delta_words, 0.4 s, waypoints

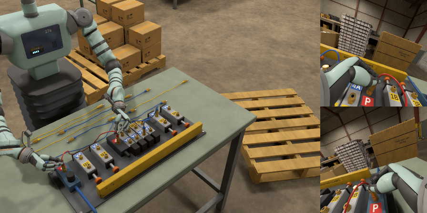R -375 930 786, 83 41 37, 41 -1 -91, 0, tips 13 32 105, 14 43 106, 5 37 56. L -169 921 954, -35 42 -83, -92 0 39, 0, tips 13 -33 105, 14 -46 106, 6 -36 62. Base. Camera 1036, 1 63 78, 100 -2 0

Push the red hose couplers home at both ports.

R right 1 down 12 away 2 tipleft 1t501515495i502489496m500500500 L right 4 down 10 away 3 tipaway 0t501484494i503518493m500500498 B500500500
